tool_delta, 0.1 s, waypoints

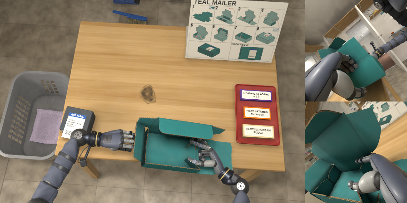R 152 1304 314, -99 11 11, 11 -5 99, 62, tips 18 32 126, 24 105 125, 10 113 124, -10 40 66, -22 39 59. L -87 1285 340, 78 62 -7, -62 78 6, 53, tips 16 -12 125, 21 -82 125, 4 -78 125, -12 -82 121, -27 -84 109. Base. Camera 2124, -1 92 39, 100 1 0

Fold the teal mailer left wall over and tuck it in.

R495498505502500503497t498499500i500501500m494494502r500499499l500501500 L501487531479500500503t500499500i500500500m500494501r500500500l500500500 B500500500
